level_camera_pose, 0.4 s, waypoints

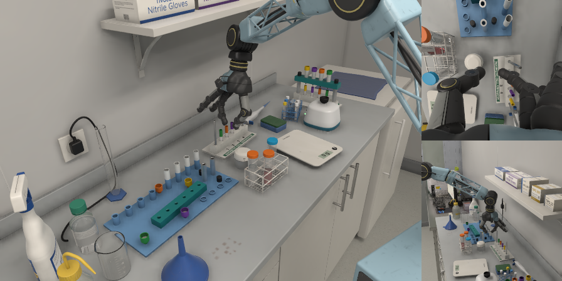R 39 538 1073, -17 97 -17, -71 0 71, 27, tips 0 -26 175, 30 124 158, 0 24 178, -30 120 161. Base. Camera 1592, -3 50 87, 100 5 0
R510634518483597483429500571027t500500500i500500500m500500500r500500500 B500500500

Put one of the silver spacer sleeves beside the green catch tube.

R495636499463589475444500583027i500501499r500506495
